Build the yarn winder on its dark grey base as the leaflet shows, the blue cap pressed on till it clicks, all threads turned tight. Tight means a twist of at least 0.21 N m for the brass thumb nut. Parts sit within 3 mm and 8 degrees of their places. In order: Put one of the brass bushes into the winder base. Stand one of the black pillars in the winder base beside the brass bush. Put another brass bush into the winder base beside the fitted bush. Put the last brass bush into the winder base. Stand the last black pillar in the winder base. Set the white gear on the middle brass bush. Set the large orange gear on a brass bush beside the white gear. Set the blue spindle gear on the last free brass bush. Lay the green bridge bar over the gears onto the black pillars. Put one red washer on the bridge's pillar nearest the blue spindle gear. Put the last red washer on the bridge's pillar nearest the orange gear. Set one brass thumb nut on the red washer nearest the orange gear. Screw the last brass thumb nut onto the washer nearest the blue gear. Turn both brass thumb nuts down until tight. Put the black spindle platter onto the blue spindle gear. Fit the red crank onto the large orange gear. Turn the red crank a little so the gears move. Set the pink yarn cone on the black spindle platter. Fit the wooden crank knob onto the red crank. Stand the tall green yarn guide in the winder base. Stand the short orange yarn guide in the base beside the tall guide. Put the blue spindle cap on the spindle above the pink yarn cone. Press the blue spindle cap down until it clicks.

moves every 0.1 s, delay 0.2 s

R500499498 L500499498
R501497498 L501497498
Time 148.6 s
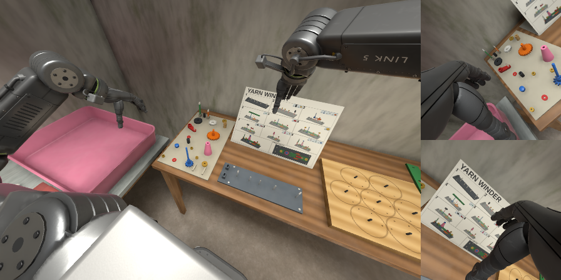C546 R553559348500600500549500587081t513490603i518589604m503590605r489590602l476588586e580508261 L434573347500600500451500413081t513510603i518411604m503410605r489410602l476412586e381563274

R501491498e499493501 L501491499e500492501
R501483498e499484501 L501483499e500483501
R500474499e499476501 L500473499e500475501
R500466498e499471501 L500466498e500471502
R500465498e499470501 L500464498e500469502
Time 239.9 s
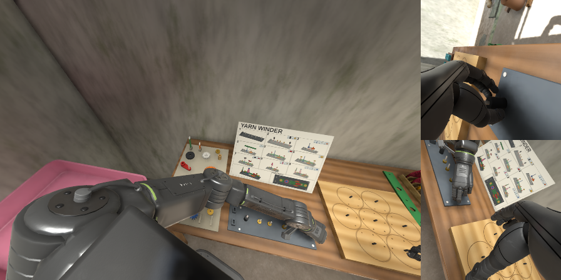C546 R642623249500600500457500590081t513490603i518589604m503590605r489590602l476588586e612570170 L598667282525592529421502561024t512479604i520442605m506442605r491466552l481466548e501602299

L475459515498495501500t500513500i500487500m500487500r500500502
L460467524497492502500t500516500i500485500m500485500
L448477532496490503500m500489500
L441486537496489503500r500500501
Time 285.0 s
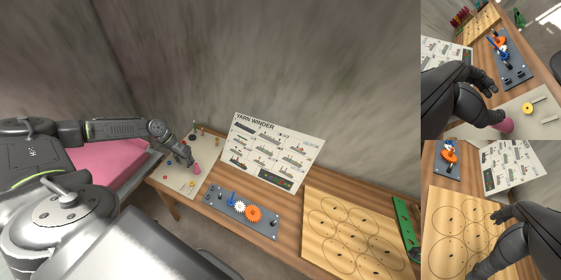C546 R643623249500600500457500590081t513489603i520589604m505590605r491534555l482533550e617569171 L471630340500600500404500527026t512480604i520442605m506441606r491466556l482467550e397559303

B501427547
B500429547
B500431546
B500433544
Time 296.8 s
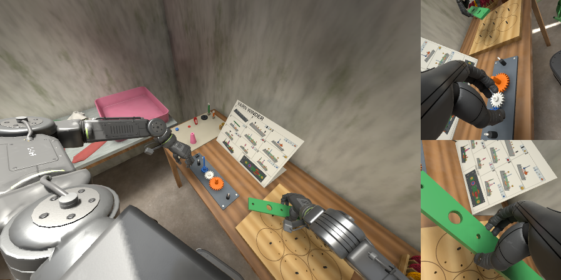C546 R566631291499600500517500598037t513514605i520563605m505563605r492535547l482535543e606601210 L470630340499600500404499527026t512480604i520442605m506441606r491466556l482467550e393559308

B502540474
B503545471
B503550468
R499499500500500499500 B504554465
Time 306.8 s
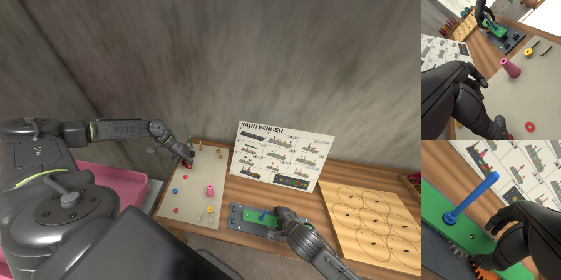C546 R569656289506600499521500598042t513511605i520565605m506565605r491536547l482535543e607602204 L468636344500600499404500527028t514488592i513433592m505463563r491466556l482467550e397561308

R550458472500496502500t500499500r500499502l500499503 L496535505t500496498i500502497
R552459472500496502500r500498504l501499504 L498536502i500501498
R553461471500496502500l501499503 L499537500t500499499i500501499m500500501r499500500
R554464470500496502500t500501500 L500537499i501505499m500501500r499500499l500500499
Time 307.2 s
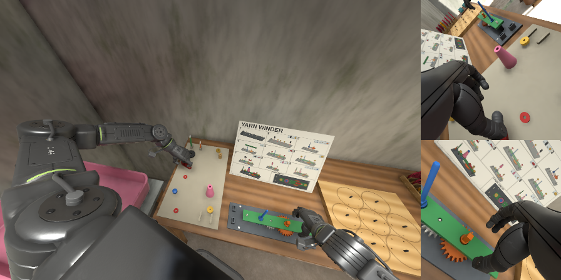C546 R583643281504600499517500598049t513508605i520570605m506570605r491535551l481534546e616585192 L466647347500600500404500527024t513485591i513434592m505463562r492466556l483467550e400566311

R556467470501496502500r500500502 L499537499t500498500i501507499m500500497r500500498l500500498
R557469469501496502500l500500501 L499536499t500500501i500501500m501500500r500499500l499500500
R558472469500496501500l500500501 L500533499t500499500i500501500m500500501r500500501l500500501
R557474469500497501500r500500501 L500529499t501500500i500498501
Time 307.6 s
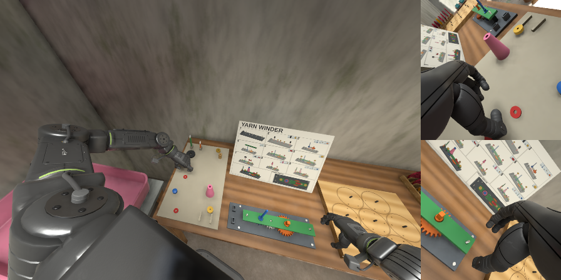C546 R600632273502600499513500599049t513509605i520570605m506570605r491533554l482533549e619563180 L466659347500600500404500527019t513483590i514439591m505463561r492467554l482467549e404571313

R552479472500497501500 L500525499e511513505
R544483477501498501500 L500522499e510512504
R529489485 L499515499e508507504
hold
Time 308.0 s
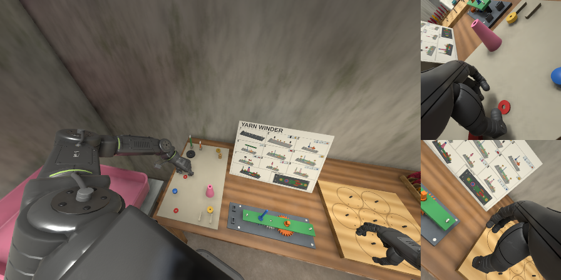C546 R617624264500600499509501600048t513509605i520570605m506570605r491534555l482533550e616548172 L466668347500600500404500527020t514483590i514438591m505464562r492467556l482467550e407576315

L499503500
R501499498
hold
hold
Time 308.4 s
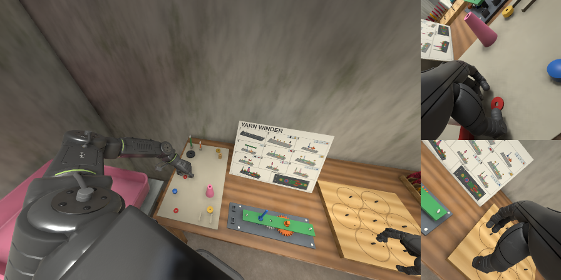C546 R623623261500600500508500600048t513509605i520570605m506570605r491534555l482533550e615546171 L466671347500600500404500527020t514483590i514438592m505464562r492467556l482467550e408577315

L500499499
R499500499
hold
L500501499
L499503498500500499500
L499505498
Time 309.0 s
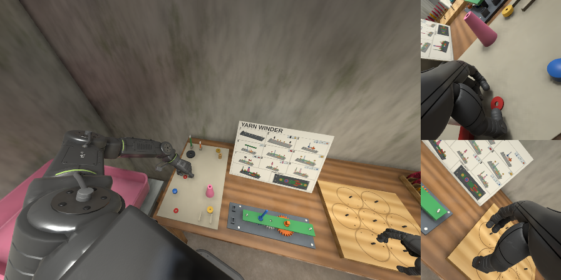C546 R623623261500600500508500600048t513509605i520570605m506570605r491534555l482533550e615546171 L466671347500600500404500527020t514483590i514438592m505464562r492467556l482467550e408577315

L499506499
L500506499
L500506499
L500505499
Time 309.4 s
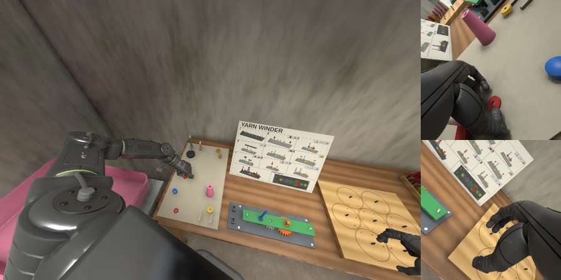C546 R623623261500600500508500600048t513509605i520570605m506570605r491534555l482533550e615546171 L466673347501600500404501527020t514483590i514438592m505464562r492467556l482467550e409579315

hold
hold
L499499499
Li499500501
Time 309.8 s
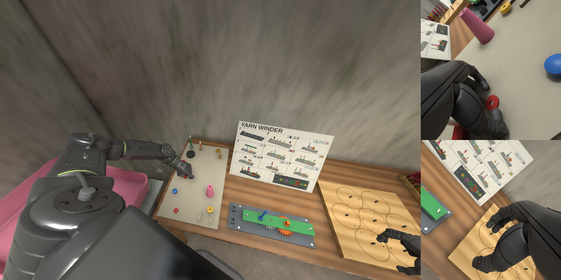C546 R623623261500600500508500600048t513509605i520570605m506570605r491534555l482533550e615546171 L466674347501600500404501527020t514483590i514438591m505464562r492467556l482467550e409579316

Lt499501500
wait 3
Lt501495500i501505500
hold
Li501505500
